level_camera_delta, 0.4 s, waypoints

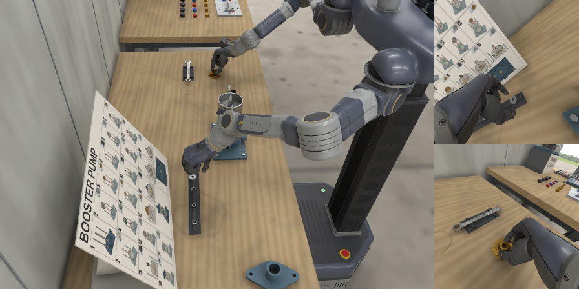R 13 934 1426, -34 92 -19, -50 0 87, 10, tips 15 29 125, 15 65 126, 6 43 74, -10 40 66, -21 39 59. L -47 906 804, 0 100 1, 100 0 8, 21, tips 15 -22 125, 15 -72 126, 6 -43 74, -10 -40 66, -22 -39 60. Base. Camera 959, 2 70 71, 100 -2 0

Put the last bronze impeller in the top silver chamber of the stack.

R500487499500500500490t501513496i502489496m500500495r500500495l500500497 L500500500500500500501t500500500i500500500m500500500r500500500l500500500 B500500500
